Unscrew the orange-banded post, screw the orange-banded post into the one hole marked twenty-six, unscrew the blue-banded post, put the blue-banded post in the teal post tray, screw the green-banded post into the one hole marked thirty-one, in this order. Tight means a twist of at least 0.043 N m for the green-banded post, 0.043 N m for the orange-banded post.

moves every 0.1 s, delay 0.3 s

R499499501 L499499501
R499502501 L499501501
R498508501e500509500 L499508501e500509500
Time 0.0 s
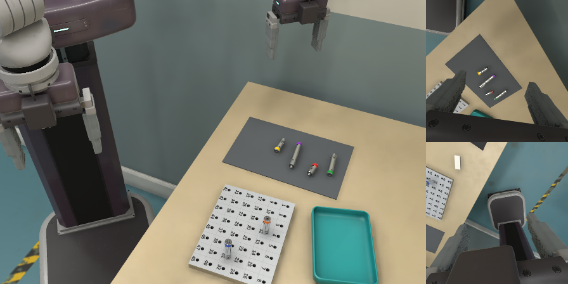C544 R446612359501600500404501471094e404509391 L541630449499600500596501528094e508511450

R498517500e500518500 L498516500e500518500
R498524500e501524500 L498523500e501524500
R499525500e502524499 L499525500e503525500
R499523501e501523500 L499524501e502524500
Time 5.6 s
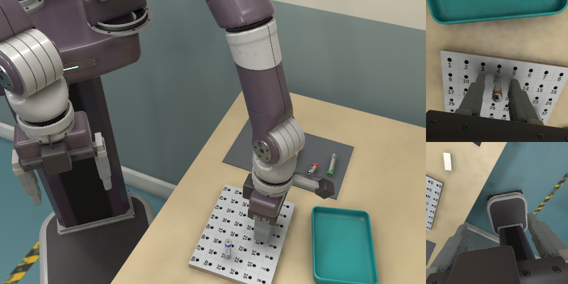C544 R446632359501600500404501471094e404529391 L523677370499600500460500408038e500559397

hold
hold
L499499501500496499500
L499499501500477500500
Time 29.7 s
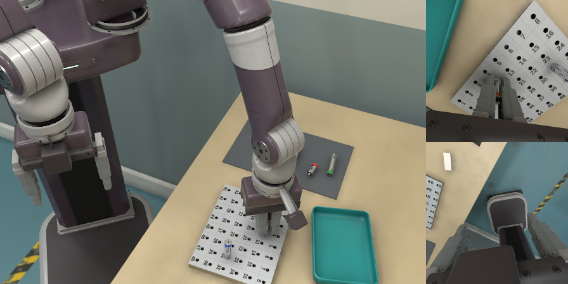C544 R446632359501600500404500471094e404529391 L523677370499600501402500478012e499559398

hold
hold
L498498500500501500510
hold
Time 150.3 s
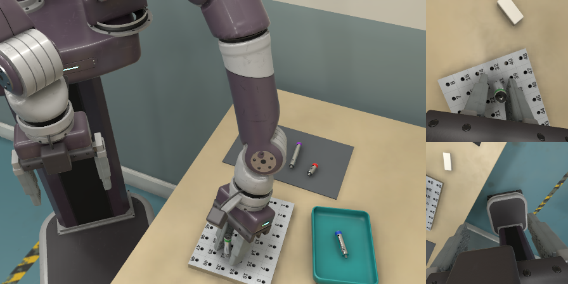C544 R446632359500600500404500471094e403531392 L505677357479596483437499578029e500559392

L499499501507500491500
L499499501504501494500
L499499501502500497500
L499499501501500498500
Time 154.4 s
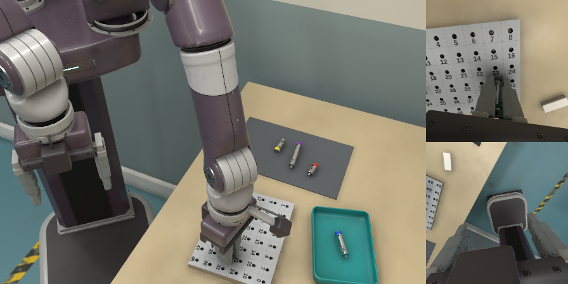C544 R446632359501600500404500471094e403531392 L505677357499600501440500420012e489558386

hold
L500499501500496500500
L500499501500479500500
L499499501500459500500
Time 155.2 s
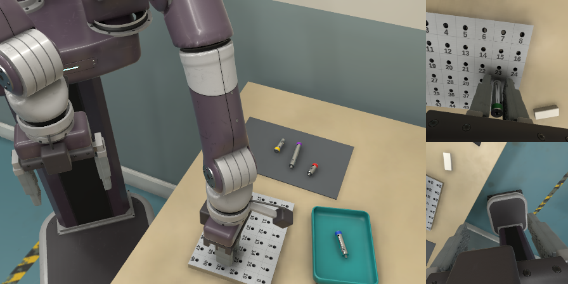C544 R446632359501600500404500471094e403531392 L505677357500600501466501406021e489558386

L499498501500446500500
L499499500500447500500
L499499500500447499500
L499499500500447500500
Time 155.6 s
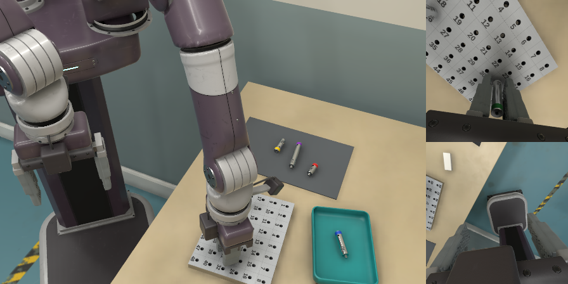C544 R446632359501600500404500471094e403531392 L505677357499600501542501409021e489558386

L499499501500446500500
L499499501500446500500
L499498501501447500500
L499498501500447500500
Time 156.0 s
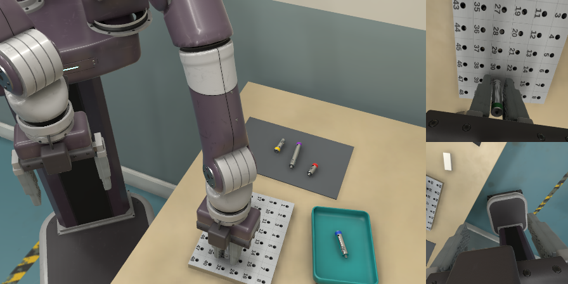C544 R446632359501600500404500471094e403531392 L505677357499600500593501464021e489558386

L499499501500446500500
L499499501500446500500
L498499500500446500500
L499499500500447500500
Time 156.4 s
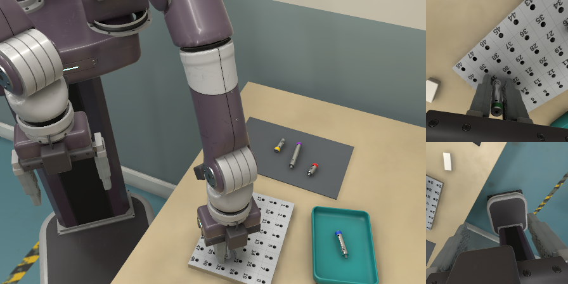C544 R446632359501600500404500471094e403531392 L505677357499600501592500540021e489558386

L499499501500447500500
L499499501500446500500
L499499500500446500500
L499499500500447500500
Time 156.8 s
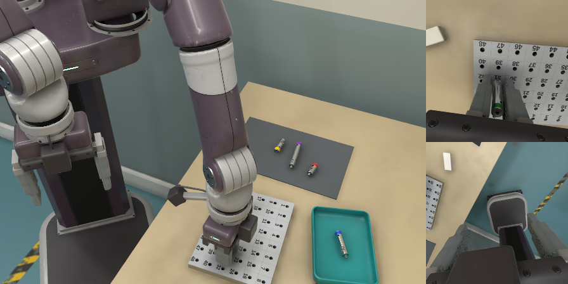C544 R446632359501600500404500471094e403531392 L505677357499600501537500593021e489558386

L499499501500447500500
L499498501500446499500
L499498500500446499500
L498499500500447500500
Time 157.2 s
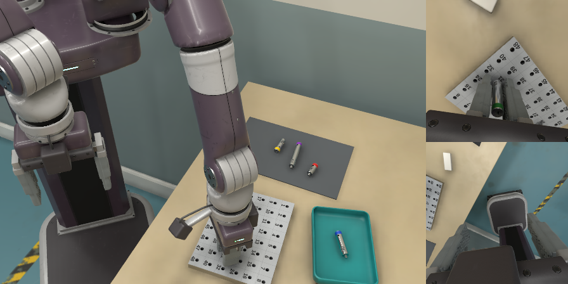C544 R446632359501600500404500471094e403531392 L505677357499600501461499592021e489558387

L499499501500447500500
L499499501500450500500
L499499501500468500500
L499499500500488500500
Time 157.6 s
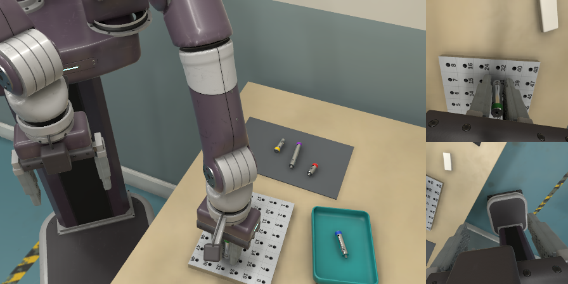C544 R446632359501600500404501471094e403531392 L505677357499600501408499538021e489558387

hold
L499498500500500499479
hold
L499499501500500500500
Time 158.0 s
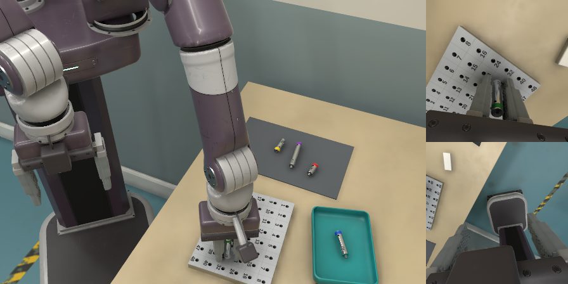C544 R446632359501600500404500471094e403531392 L505677357499600501400499491021e489558387

hold
L499499501500504500500
L499499501500522500500
L499499501500541500500
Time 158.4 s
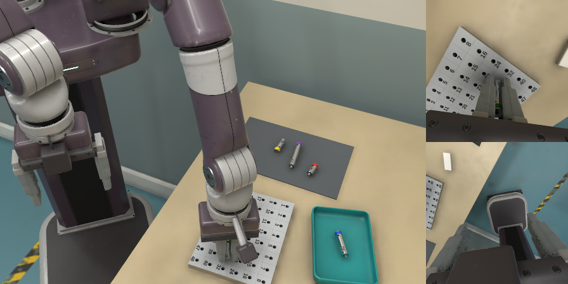C544 R446632359501600500404500471094e403531392 L505677357499600501400499491012e489558387

L499499501500551500500
L499499501500553500500
L499499501500554500500
L499499501500554500500
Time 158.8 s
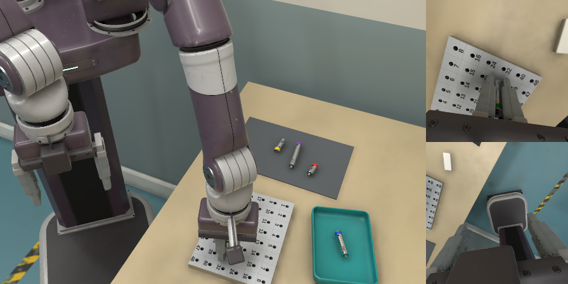C544 R446632359501600500404501471094e403531392 L505677357499600501402499521012e489558387

L499499501500553500500
L499499501500553500500
L499499501500554500500
L499499501500554500500
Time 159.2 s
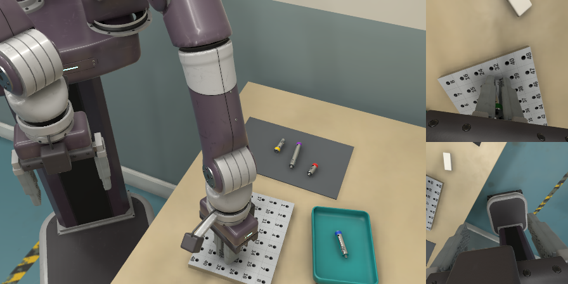C544 R446632359501600500404501471094e403531392 L505677357500600501445499584012e489558387

L499499501500553500500
L499499501500553500500
L499499500500554500500
L499499500500554500500
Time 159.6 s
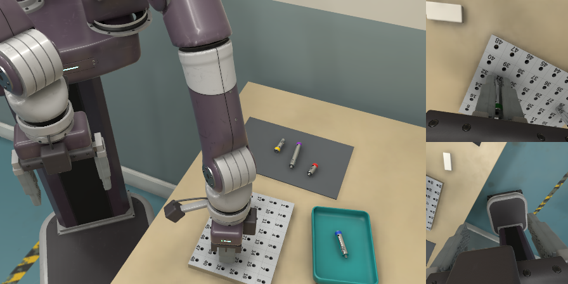C544 R446632359501600500404500471094e403531392 L505677357500600501520499598012e489559387

L499499500500553500500
L499499500500553500500
L499499500500554500500
L499499500500554500500
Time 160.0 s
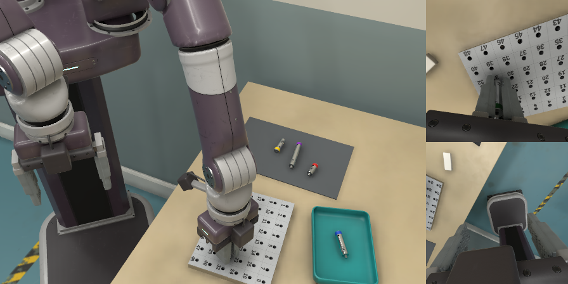C544 R446632359501600500404500471094e403531392 L505677357500600501583500556012e489559387

L499499500500553500500
L499499500500553500500
L499499500500554500500
L499499500500554500500
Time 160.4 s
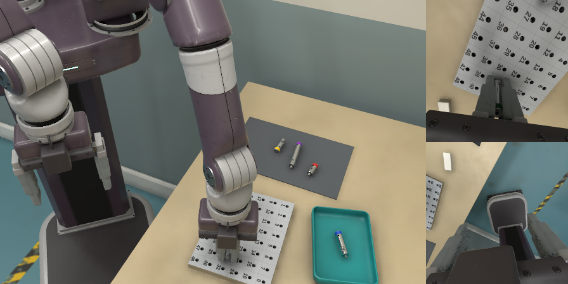C544 R446632359501600500404500471094e403531392 L505677357500600501598501482012e489559387

L499499500500553500500
L498499500500553500500
L498499501500554500500
L498499501500554500500
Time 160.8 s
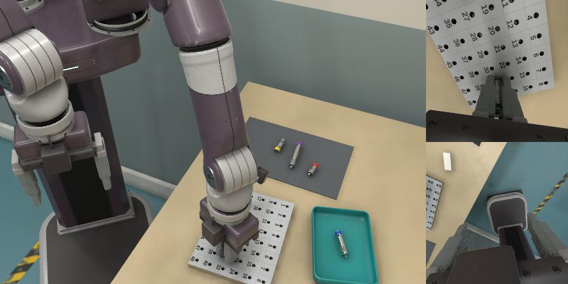C544 R446632359501600500404500471094e403531392 L505677357499600501558501418012e489559387

L498499501500553500500
L498499501500550500500
L498499501500532500500
L498499501500512500500
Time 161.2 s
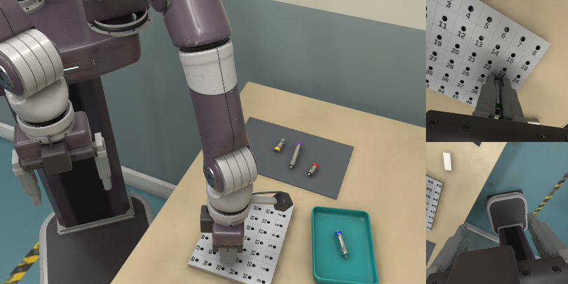C544 R446632359501600500404500471094e403531392 L505677357499600501484501401012e488559387

L498499501500502500500
hold
L499499501500500500510
L499499501500499500509
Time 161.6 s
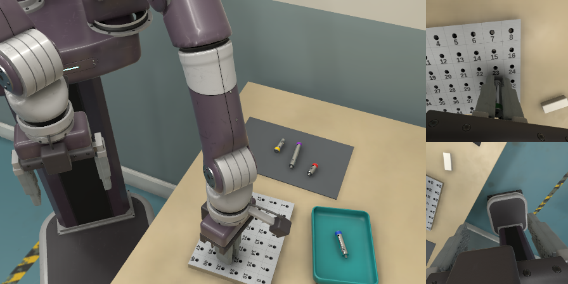C544 R446632359501600500404500471094e403531392 L505678357500600501440500420012e488559387

hold
hold
L499499501500496500500
L499499500500479500500
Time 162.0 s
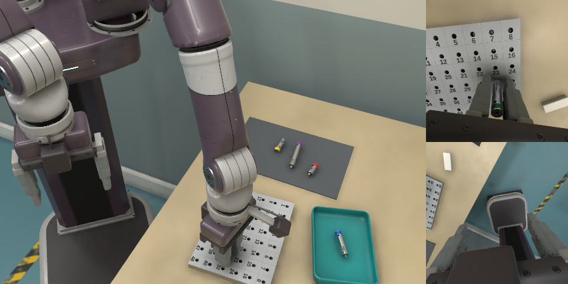C544 R446632359501600500404501471094e403531392 L505678357500600501440500420021e488559387

L499499500500459500500
L499499501500448500500
L499499501500446500500
L499498501500447500500
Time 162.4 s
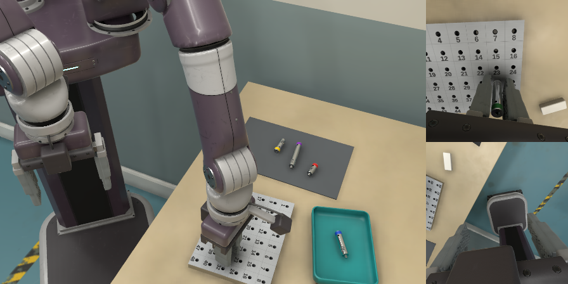C544 R446632359501600500404500471094e403531392 L505678357499600501450500413021e489559387

L499498500500447500500
L498499501501447500500
L498499501501446500500
L499499501500446500500
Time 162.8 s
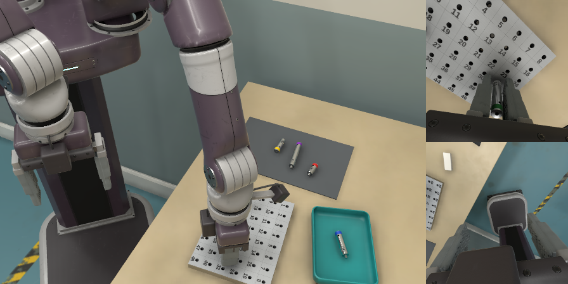C544 R446632359501600500404500471094e403531392 L505678357499600500524501403021e489559387

L499499500500446499500
L499499501500447500500
L499498501500447500500
L499498501500446500500
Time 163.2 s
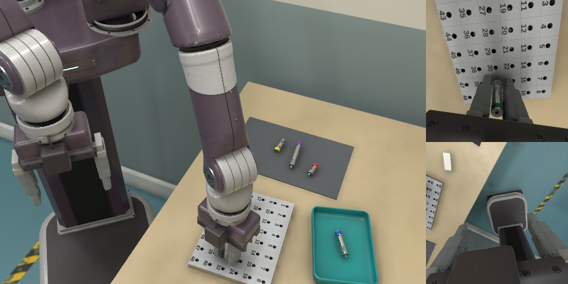C544 R446632359501600500404501471094e403531392 L505678357499600501585501447021e489559387

L499499500500446500500
L499499500500447500500
L499499501500447500500
L499498501500446500500
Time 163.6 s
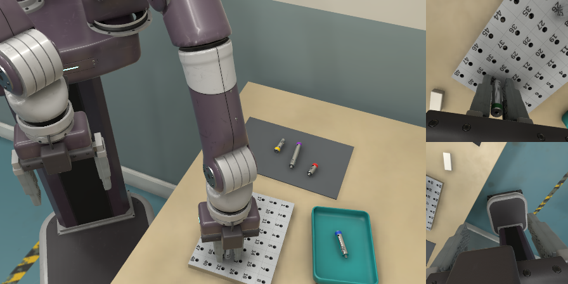C544 R446632359501600500404500471094e403531392 L505677357499600501598500522021e488559388

L499499501500446500500
L499499500500447500500
L499499501500447500500
L499499501500446500500
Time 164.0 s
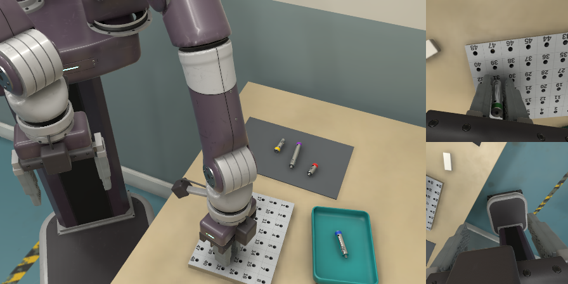C544 R446632359501600500404500471094e403531392 L505677357499600501554500584021e488559388

L499499501500446500500
L498498500500447500500
L499498500500447500500
L499499500500446500500
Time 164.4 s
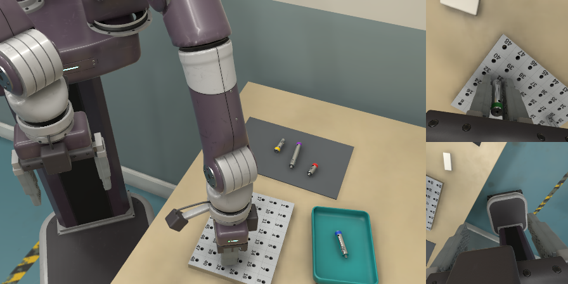C544 R446632359501600500404500471094e403531392 L505677357499600501480499598021e488559388

L499499501500446499500
L499499501500447499500
L499498500500450500500
L499498500500468500500
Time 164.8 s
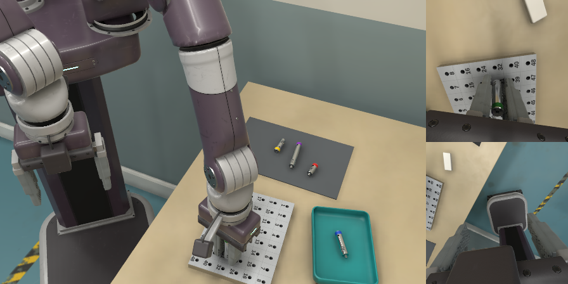C544 R446632359501600500404501471094e403531392 L505677357499600501417499555021e488559388

hold
hold
L499499501500500500479
hold
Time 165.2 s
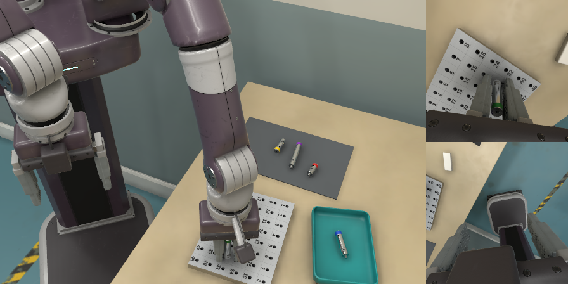C544 R446632359501600500404500471094e403531392 L505677357499600501400499493021e488559388

hold
hold
L499499501500504500500
L499499501500522500500
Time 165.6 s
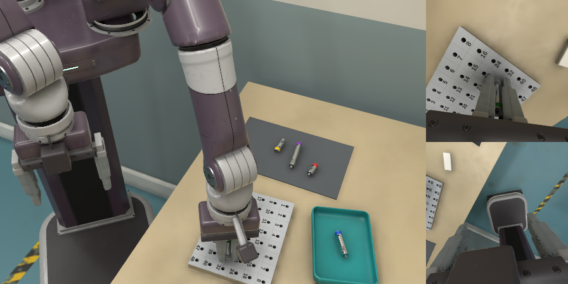C544 R446632359501600500404501471094e403531392 L505677357499600501400499491012e488559388

L499499501500541500500
L499499501500551500500
L499499501500553500500
L499499501500553500500
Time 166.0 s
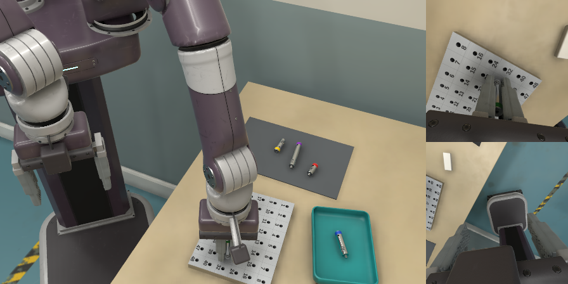C544 R446632359501600500404501471094e403531392 L505677357499600501401499512012e488559388

L499499501500553500500
L499499501500554500500
L499499501500554500500
L499499501500554500500
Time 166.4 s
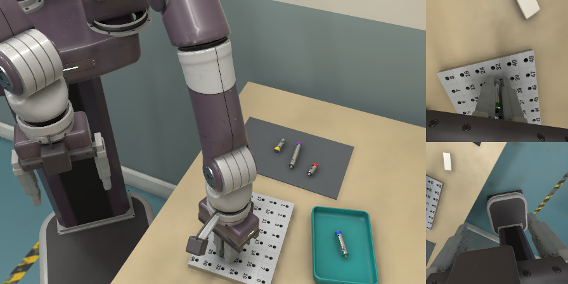C544 R446632359501600500404500471094e403531392 L505677357500600501437499578012e488559388

L499499501500553500500
L499499501500553500500
L499499501500554500500
Re500502499 L499499501500554500500e502500497
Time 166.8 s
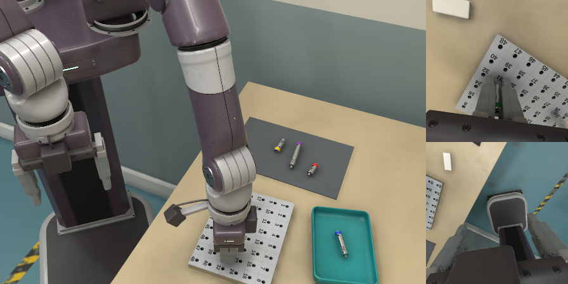C544 R446632359501600500404500471094e403531392 L505677357500600501510499600012e488559388

L499499501500553500500
L499499501500553500500
L499499501500554500500
L499499501500554500500
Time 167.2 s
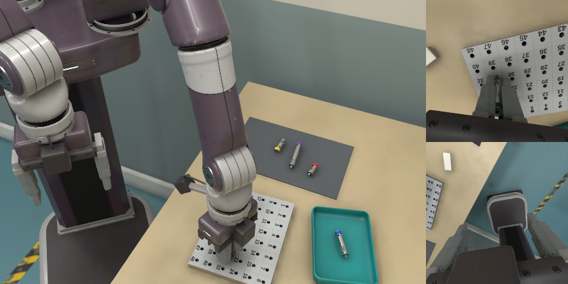C544 R446632359501600500404501471094e403531392 L505677357500600500577500564012e488559388

L499499501500553500500
L499499501500553500500
L499499501500554500500
L499499501500554500500
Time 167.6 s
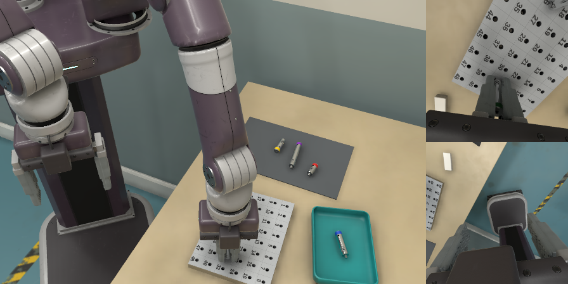C544 R446632359501600500404501471094e403531392 L505677357500600500600500492012e488559387

L499500501500553500500
L499500501500553500500
L499500501500554500500
L499500501500554500500
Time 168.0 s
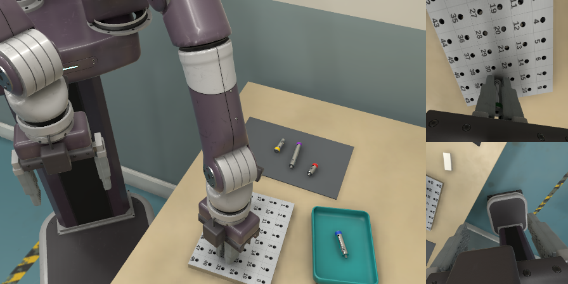C544 R446632359501600500404501471094e403531392 L505677357499600500565501424012e488559388

L499500501500553500500
L499500501500553500500
L499500501500550500500
L499500501500532500500
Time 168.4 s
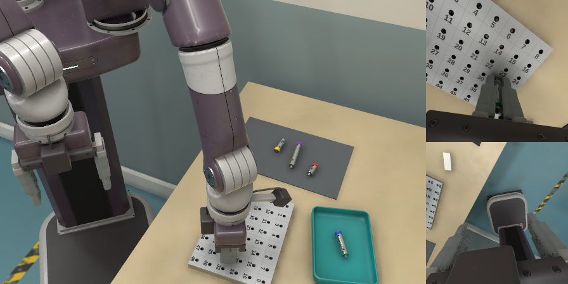C544 R446632359501600500404501471094e403531392 L505677357499600501494501400012e488559388

L499500501500513500500
hold
hold
L499500501500499500510
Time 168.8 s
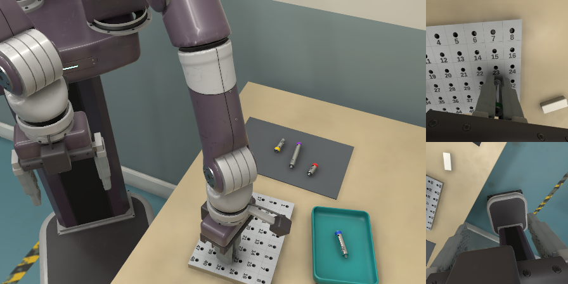C544 R446632359501600500404501471094e403531392 L505677357499600501441500420012e488559388

L499500501500499500509
L499499500
hold
L499498500500496500500
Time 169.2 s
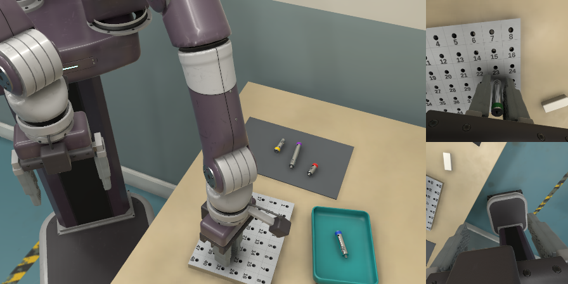C544 R446632359501600500404501471094e403531392 L505678357499600501440500420021e488559388

L499499501500478500500
L499499501500459500500
L499499501500449500500
L499498500500446499500
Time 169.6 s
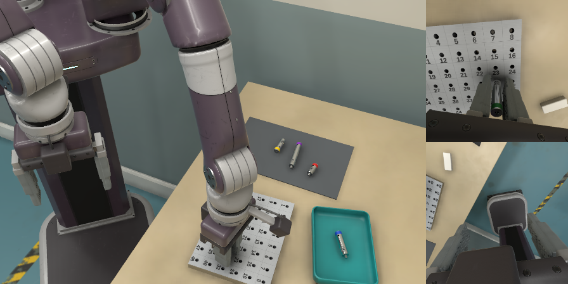C544 R446632359501600500404501471094e403531392 L505678357499600501445500417021e488559388

L499498501500446499500
L498499501500447500500
L499499501500447500500
L499499500500446500500
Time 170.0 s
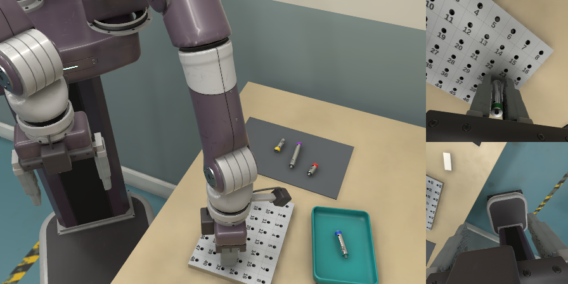C544 R446632359501600500404500471094e403531392 L505677357500600500514500401021e488559388

L499499500500446500500
L499499501500446500500
L499498501500447500500
L499498500500447500500
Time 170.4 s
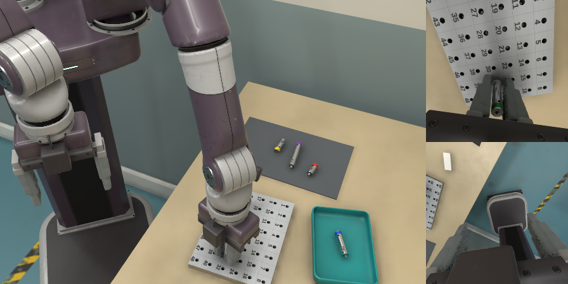C544 R446632359501600500404500471094e403531392 L505678357500600500580501440021e488559388

L499498500500447500500
L499499501500446500500
L499499501500446500500
L499499500500446500500
